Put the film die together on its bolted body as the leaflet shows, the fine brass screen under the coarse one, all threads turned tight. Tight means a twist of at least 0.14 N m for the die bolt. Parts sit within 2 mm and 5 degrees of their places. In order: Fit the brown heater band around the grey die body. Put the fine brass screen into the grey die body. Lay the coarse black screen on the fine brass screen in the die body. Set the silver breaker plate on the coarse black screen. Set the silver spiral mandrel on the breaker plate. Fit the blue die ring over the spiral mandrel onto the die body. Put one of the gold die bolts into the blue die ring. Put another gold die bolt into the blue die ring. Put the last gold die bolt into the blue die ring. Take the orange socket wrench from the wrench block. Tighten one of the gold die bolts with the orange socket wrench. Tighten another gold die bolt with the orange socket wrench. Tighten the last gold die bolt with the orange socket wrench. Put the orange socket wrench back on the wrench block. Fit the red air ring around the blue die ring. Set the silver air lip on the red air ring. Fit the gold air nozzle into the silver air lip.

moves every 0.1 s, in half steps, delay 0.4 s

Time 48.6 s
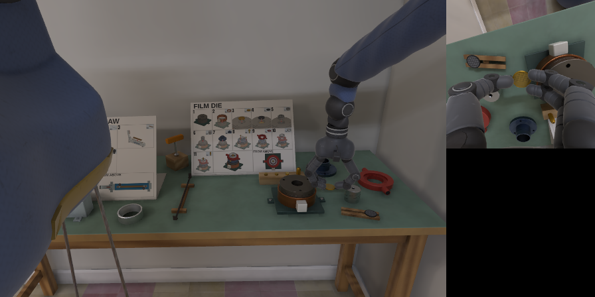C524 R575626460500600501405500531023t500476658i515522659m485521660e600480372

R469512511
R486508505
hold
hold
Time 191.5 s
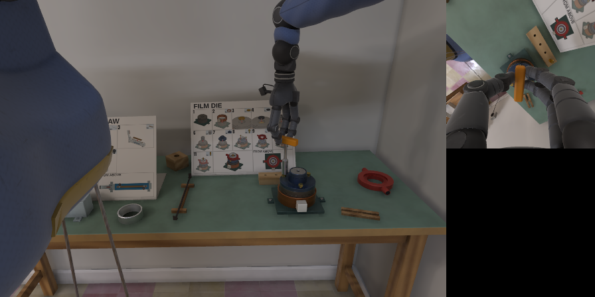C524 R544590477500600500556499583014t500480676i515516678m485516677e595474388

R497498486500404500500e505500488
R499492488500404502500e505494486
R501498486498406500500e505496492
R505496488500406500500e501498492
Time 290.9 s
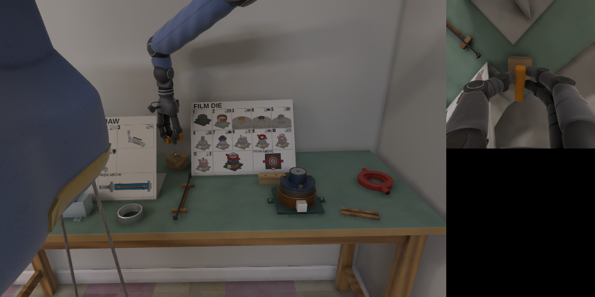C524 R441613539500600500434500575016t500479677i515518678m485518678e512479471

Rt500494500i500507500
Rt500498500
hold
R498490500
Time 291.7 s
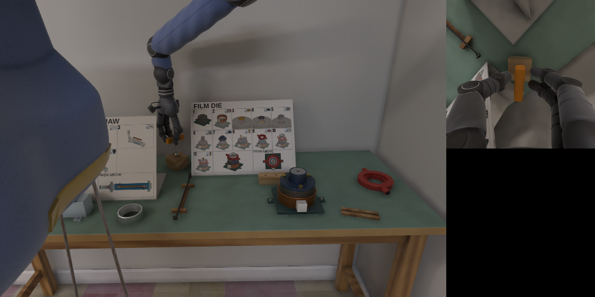C524 R441612539500600500434500575033t500471677i515527678m485527678e512478471

R496482498
R498494498500500498500
hold
hold
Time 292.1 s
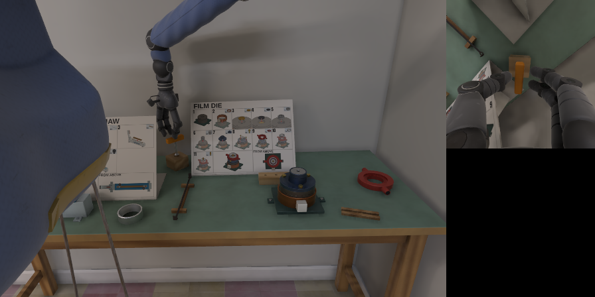C524 R441605539500600500434500575033t500471677i515527678m485527678e513474471

hold
R510484483t500494500i500506500m500506500
R525472464t500486500i500514500m500514500
R545472440t500478500i500522500m500522500e567478472
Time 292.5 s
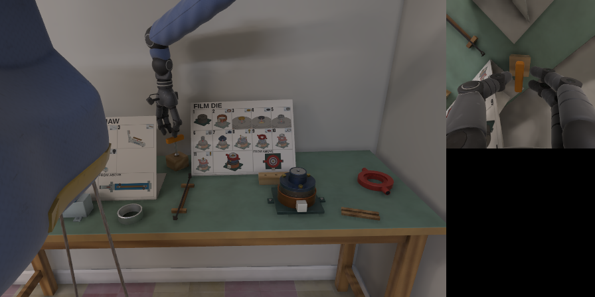C524 R441605539500600500434500575033t500471677i515527678m485527678e513474471

R563482417500498500500t500474500i500526500m500526500
R575488404t500473500i500527500m500528500
R579494400498498502500t500476500i500528500m500528500e598492440
R583496403t500479500i500522500m500524500e594490436
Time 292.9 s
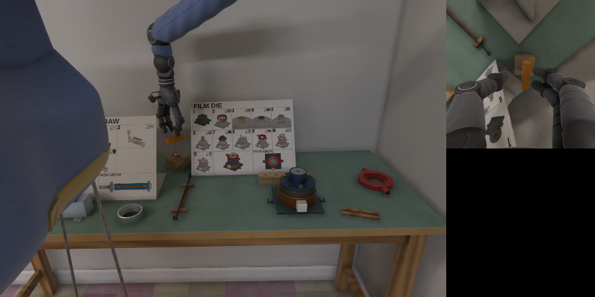C524 R447601532501600501434500575058t500459677i515539678m485539678e522470467

R588496407498498500500t500486500i500516499m500515499e597496428
R600498416t500490499e595498422
R609498429498498500500t500493499e587498419
R615498444i500501500e582498417
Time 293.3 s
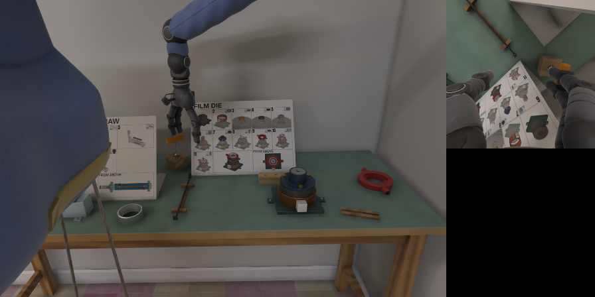C524 R465599512500600501433499574122t500428677i515573679m485573679e544467454

R620496456t500499500e576494416
R623496469498498500500t500501500e570496416
R624498481e557498425
R627500489e550504428
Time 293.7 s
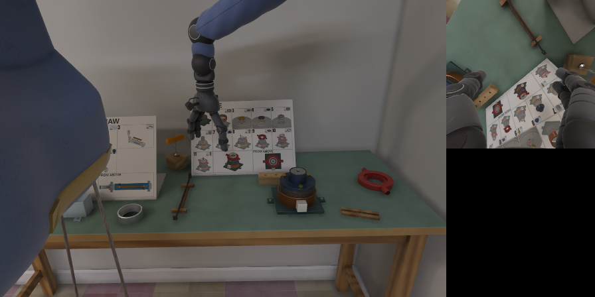C524 R489600497500600501432499573140t500417676i515580678m485580678e565466435

R627494497e542498435
R627498497500498498500e537502439
R629496499500498498500e533502443
R629496499500498498500e529502448
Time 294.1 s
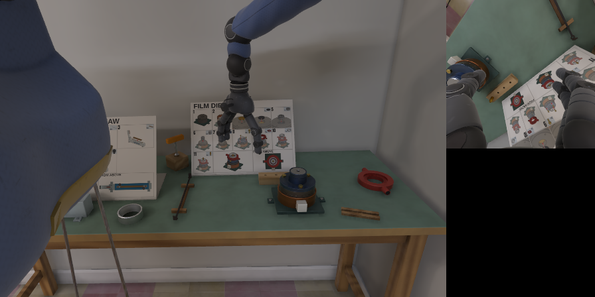C524 R517599493499600501431499573139t500418676i515580678m485580678e579465418

R629496499e522504458
R627496499e517502465
R627498499500498498500e512504473
R629496499e510502477
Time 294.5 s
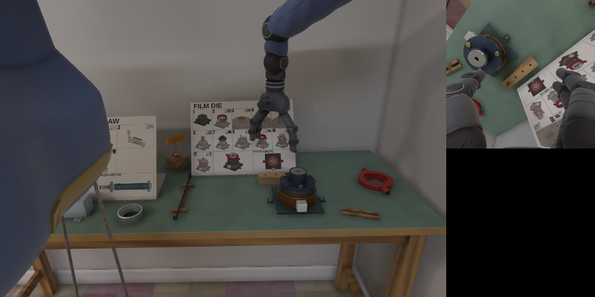C524 R546600493499600500430499571139t500418676i515580678m485580678e587464404

R629494499e507512485
R629494499500498498500e507530487
R627496499e505528494
R627502497e497518510
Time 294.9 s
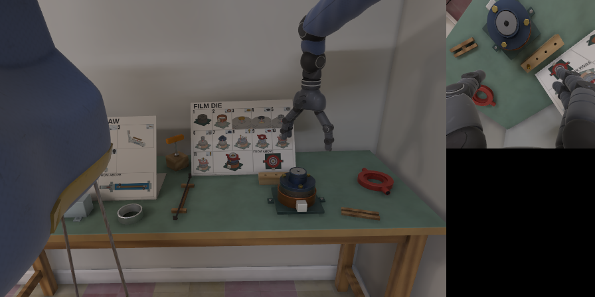C524 R575600494499600500429499571139t500418676i515580678m485580678e591464397

R626504501
R621526498500498498500
R610546500
R590570500
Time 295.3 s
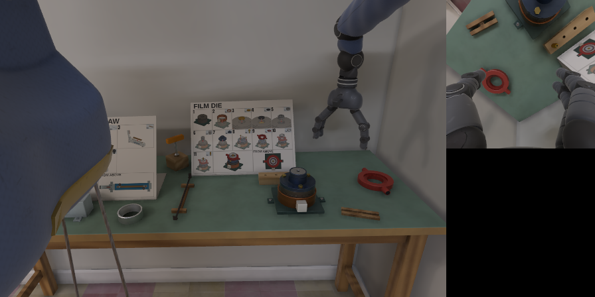C524 R604600494499600500428499570139t500418676i515580678m485580678e592468394

R566588500502498496500
R538588499
R514576499
R500558500
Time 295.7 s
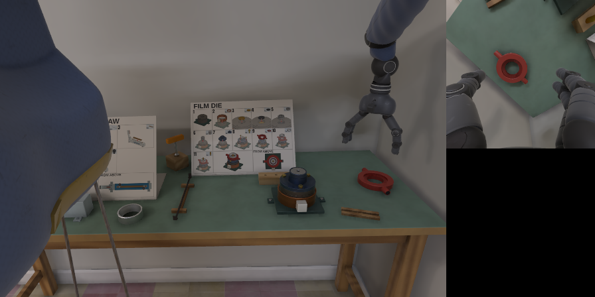C524 R629610495498600500428499569139t500418676i515580678m485580678e588476403

R494542497
R494520497
R494504497500500498500
hold
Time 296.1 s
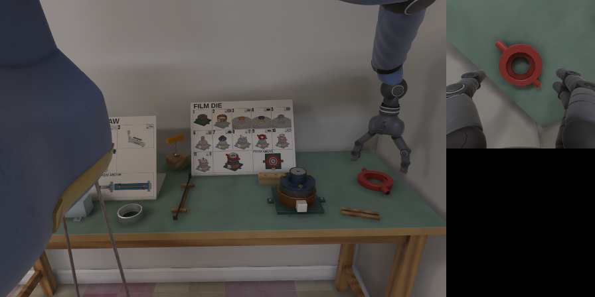C524 R635628495499600500427499569139t500418676i515580678m485580678e584488410

hold
R496510496
R496526496
R496534496
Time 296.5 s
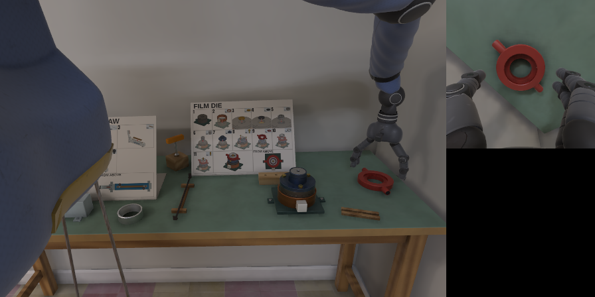C524 R635631495500600500427500569139t500418676i515580678m485580678e583490410

R496532496
R496524496
R496516498
R496506498
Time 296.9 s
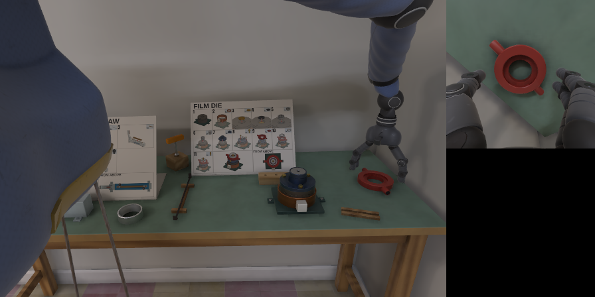C524 R635636495500600500427500568139t500418676i515580678m485580678e581494412

hold
hold
hold
Rt500505500i500495500m500495500
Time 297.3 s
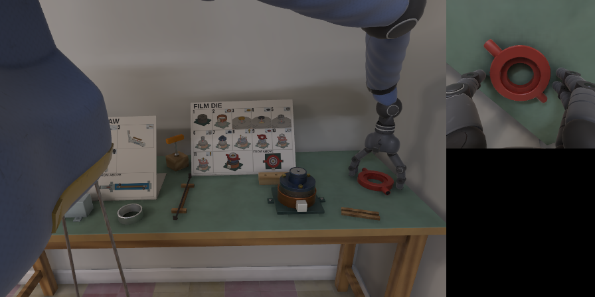C524 R635641495500600500427500568139t500418676i515580678m485580678e580498414

hold
Ri500495500m500495500
Rt500503500i500495500m500495500
Ri500495500m500495500
Rt500502500i500495500m500494500
Rt500503500i500495500m500494500
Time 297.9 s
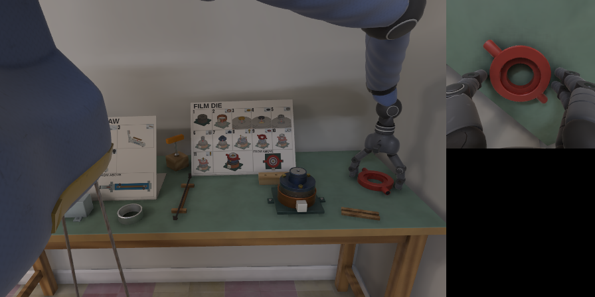C524 R635641495500600500427500569130t500423677i515576678m485575678e580498413

Rt500503500i500495500m500494500
Rt500504500i500495500m500494500
Rt500504500i500495500m500494500
Rt500499500i500495500m500499500
Rt500503501i500497501m500496501
Rt500512501i500492501m500490501
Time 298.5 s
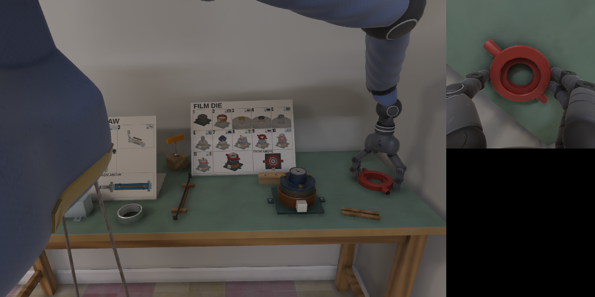C524 R635641495500600500427500569115t500428677i515566678m485565678e580498413

Rt500521501i500486501m500485501
Rt500523500i500484500m500483500
Rt500524500i500482500m500481500
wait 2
R496472496500492500500
R494446495500484500500
R486424495500474500500
R473414490500468500500
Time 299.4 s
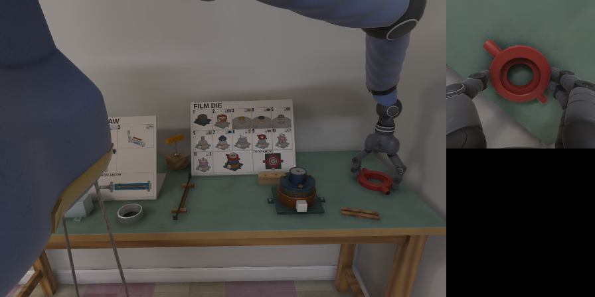C524 R635641495500600500427500569111t500430677i515564678m485564678e580498413

R461418485498464500500e521458470
R451428482498464500500e521470468
R439440481500464502500e519466466
R431450480500464502500e517468469
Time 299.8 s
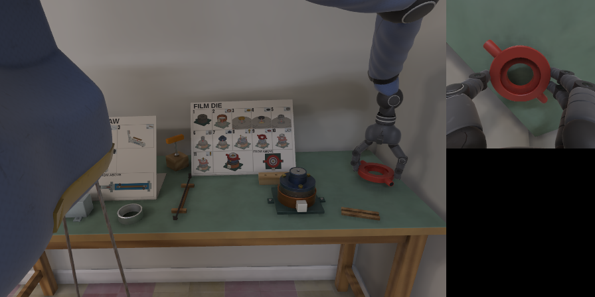C524 R632627494500600501416500554111t500430677i515564678m485564678e586486406

R424462475498464502500e512478473
R420470475498462502500e510482477
R420476475500462502500e510484477
R418482473500464502500
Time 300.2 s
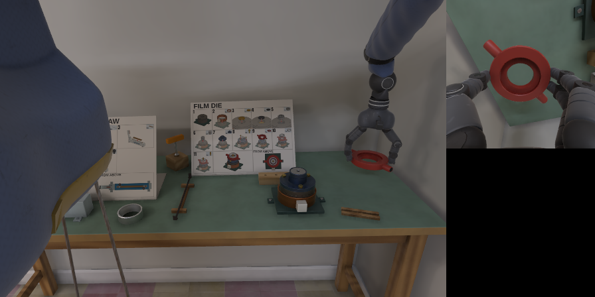C524 R620615490501600501404500529111t500430677i515564678m485564678e592476395

R418484473498464502500
R416488473498464502500
R418486475500464502500
R418486475500464502500
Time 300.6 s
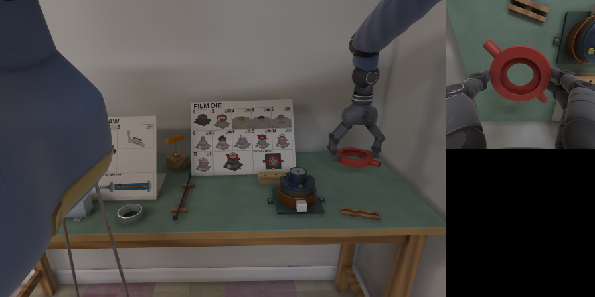C524 R603610484501600501400501501111t500430677i515564678m485564678e595471387

R416486473500464502500
R416488473498464502500e503510494
R418490473498464500500
R420492473500464502500
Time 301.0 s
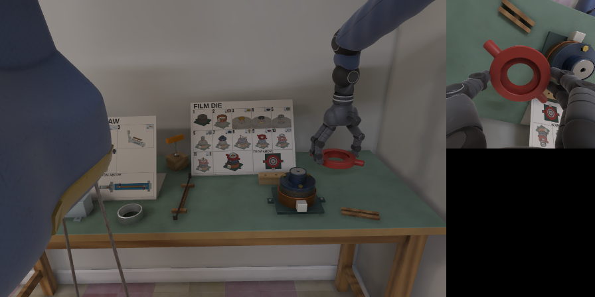C524 R586608478501600501404501473111t500430677i515564678m485564678e597470382

R422492477500466502500
R428494478500468502500
R445502483500476502500
R467510487500484500500
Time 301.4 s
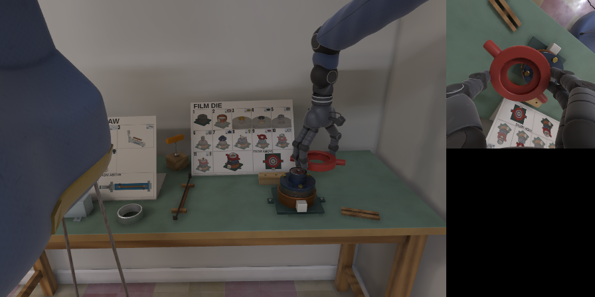C524 R568607472501600500415501447111t500430677i515564678m485564678e597471380

R485506493e495500510
hold
R498494500500500502500
hold
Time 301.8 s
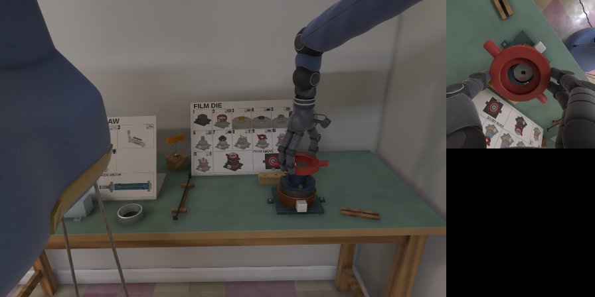C524 R557609469501600501427501432111t500430677i515564678m485564678e597472382

hold
hold
R496498498
R496502498
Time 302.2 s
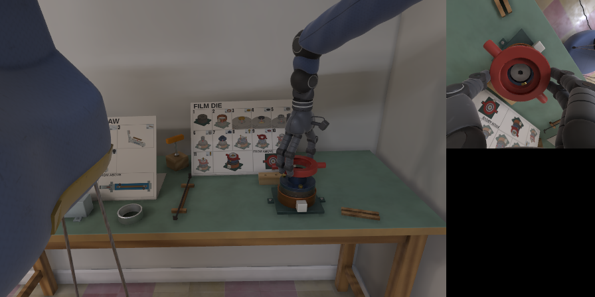C524 R556609469500600500427500431111t500430677i515564678m485564678e597471382

R498504500
R498506500
R496506498
R496504498
R498504498
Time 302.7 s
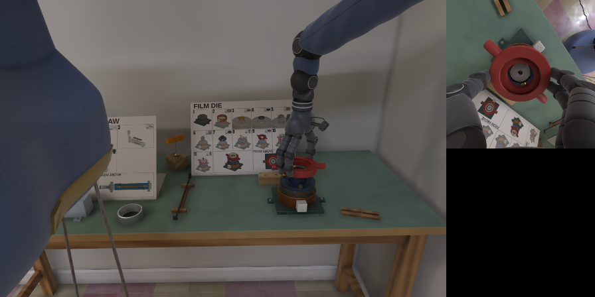C524 R556610469500600500427500432111t500430677i515564678m485564678e597471382

R498504498
R496504498
R496504498
R498504498
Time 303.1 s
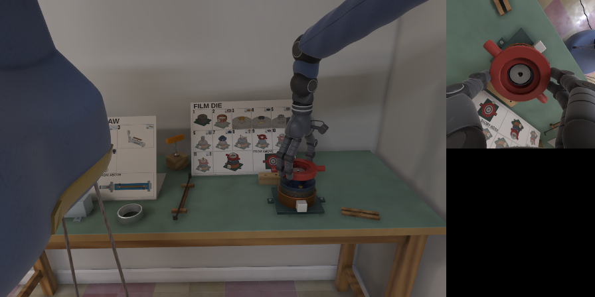C524 R556612469500600500427500432111t500430677i515564678m485564678e597472383

R498504498
R498494498
hold
hold
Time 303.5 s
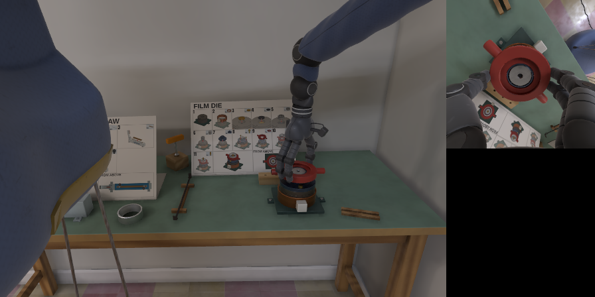C524 R556615469500600500427500432111t500430677i515564678m485564678e596473384

hold
hold
hold
R496496498t500514501i500489500m500488500
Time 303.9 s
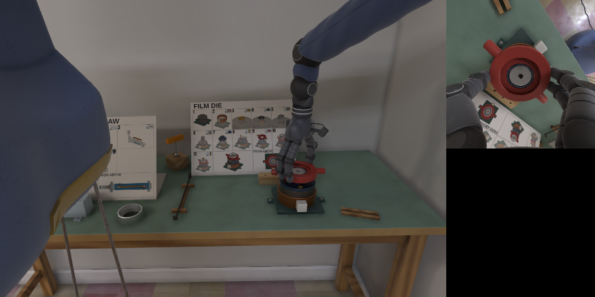C524 R556615469500600500427500432111t500430677i515564678m485564678e596474384

Rt500502500i500498500m500498500
Rt500499500i500501500m500501500
Rt500498500i500503500m500503500
Rt500497500i500504500m500504500
Rt500495500i500506500m500507500
Rt500493500i500508500m500509500
Rt500496500
Rt500499500i500504500
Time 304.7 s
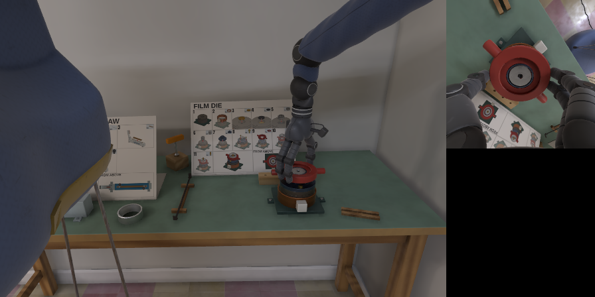C524 R556615469500600500427500432117t500427676i515567678m485567678e596473384

Rm500501500
Rt500501500
hold
R498490498
R498474498
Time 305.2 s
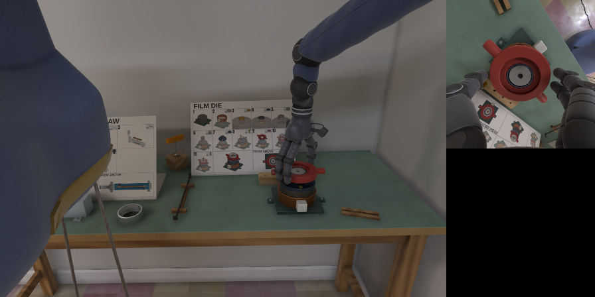C524 R556615469500600500427500432130t500422676i515575678m485575678e596474384

R496464500
R496462500
R498470500
hold
R498496498
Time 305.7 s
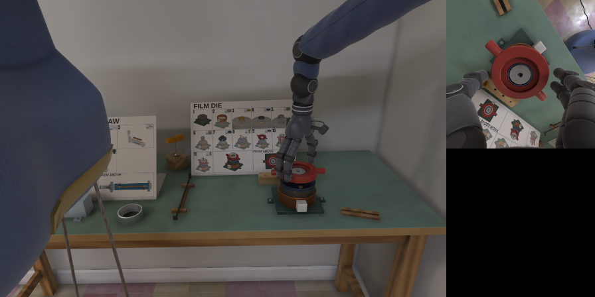C524 R556611469500600500427500431130t500423676i515575678m485575678e597472382

hold
hold
R480484496500504498500t500507500i500494500m500493500
R456474494500506498500t500513500i500489500m500488500
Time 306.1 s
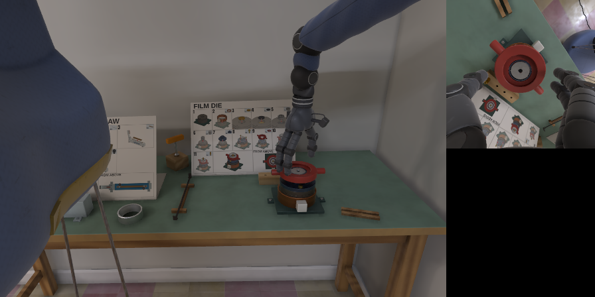C524 R556607469500600500427500432130t500423676i515575678m485575678e597471381

R430474492500510500500i500489500m500488500
R411480490500512500500t500508500i500488500m500488500
R399488489498512500500t500504500i500495500m500495500
R393494489498514500500t500504500i500495500m500495500e479492556
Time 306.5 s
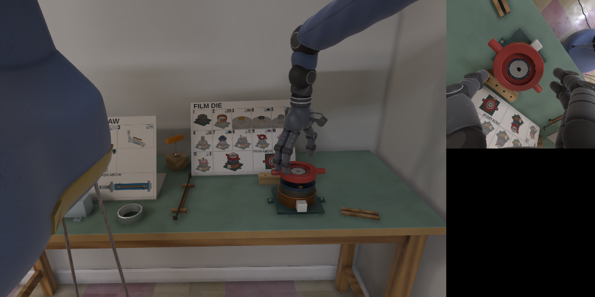C524 R552605468500600501426501433118t500429676i515570678m485569678e597471382

R393496489500514502500t500497501i500499500m500499500e477492558
R395494487500514502500t500501501i500494500m500493500
R395496487500514500500t500501500i500498500m500499500
R393498487500512500500t500505500i500497500m500497500
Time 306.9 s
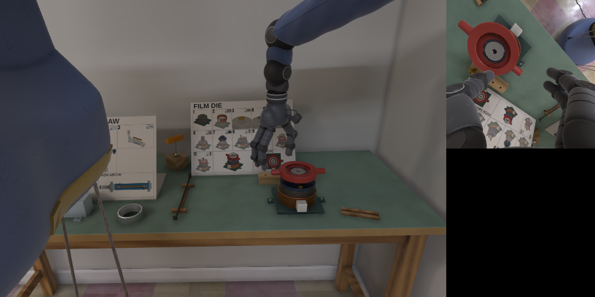C524 R531603466501600500419501441101t500437676i515560678m485560678e593470392

R395498487500512502500t500513500i500492500m500493500e464506569
R393496489500514502500t500502500i500499500m500499500
R393496489500514500500t500500499i500502500m500503500
R395498487500514500500t500496500
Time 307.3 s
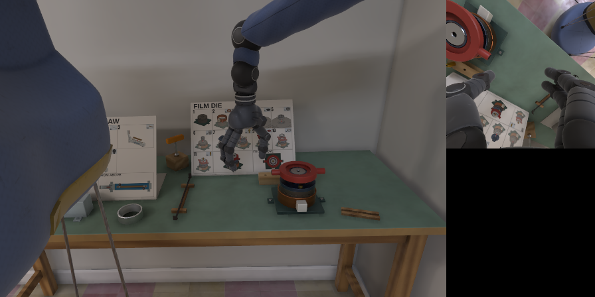C524 R508602463501600501414501450096t500438677i515557678m485556678e587471406

R395498487500514502500
R395498487500512502500
R393498487500512500500
R393496489500514500500e427502580
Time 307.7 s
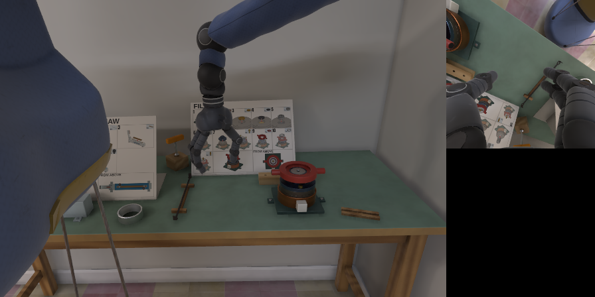C524 R485602460501600501409501460092t500441677i515556678m485556678e576473424

R395498489498514500500e423500578
R395498489500514500500e419510571
R395504487500514500500e420522565
R397510487500512502500e415526559
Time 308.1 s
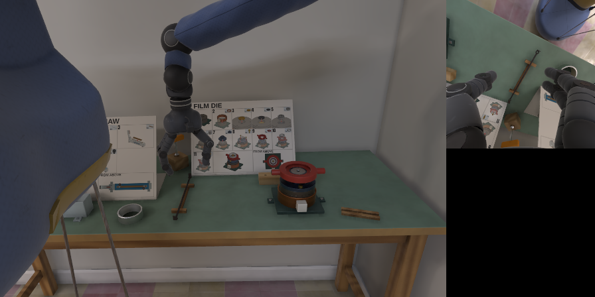C524 R462602458500600501405501469094t500441677i515557678m485557678e559476442

R401526487500512502500e413536553
R405540488500514500500
R418558491500514500500
R436574492502512500500
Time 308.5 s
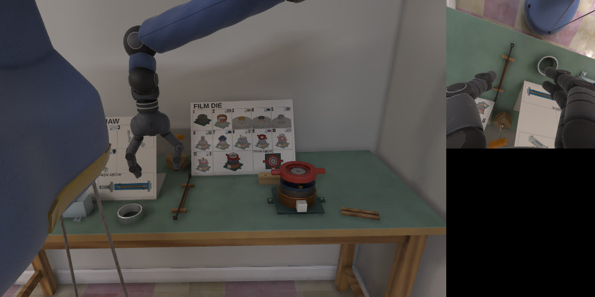C524 R439604455500600500402500479094t500441677i515557678m485557678e538479458

R462576495502512502500
R480570494502510502500e488552497
R494554495e497538494
R496536498502502500500
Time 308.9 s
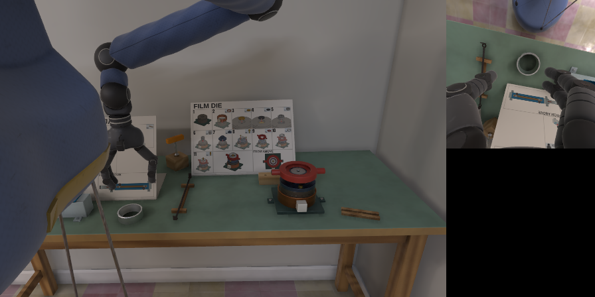C524 R422616453501600500401501490094t500441677i515557678m485557678e520492466

R498516498
R498504500500500500500
hold
R498498498
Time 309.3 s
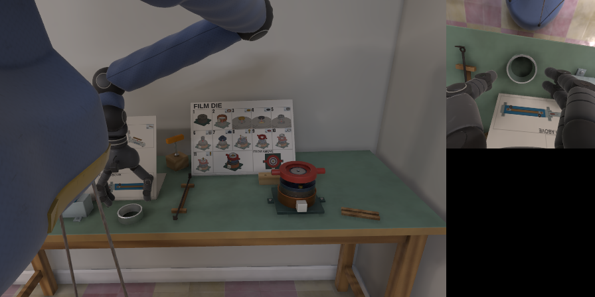C524 R419629453500600500400500495094t500441677i515557678m485557678e517501466

hold
hold
hold
hold
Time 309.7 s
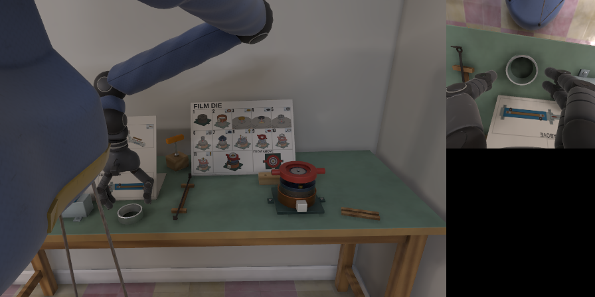C524 R419630453500600500400500495094t500441677i515557678m485557678e517502466

hold
R496520500
R494542499
R494542497
R498530498
R498516498
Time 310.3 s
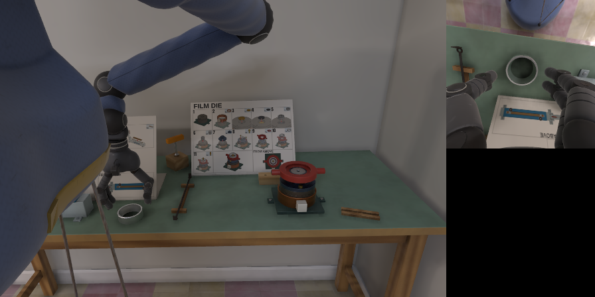C524 R419632453500600500400500495094t500441677i515557678m485557678e517503465

hold
hold
hold
Rt500505500i500495500m500495500
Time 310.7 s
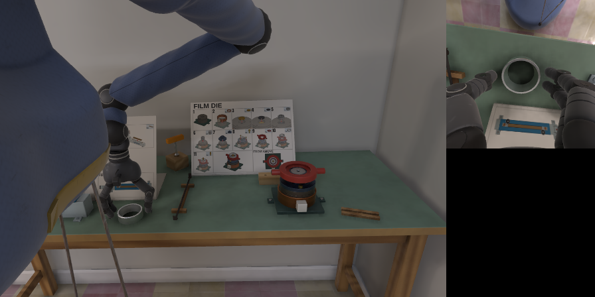C524 R419639453500600500400500495094t500441677i515557678m485557678e516509464

hold
Ri500495500m500495500
Rt500503500i500495500m500495500
R498498498t500504500i500495500m500495500
Rt500504500i500495500m500495500
Rt500504500i500495500m500495500
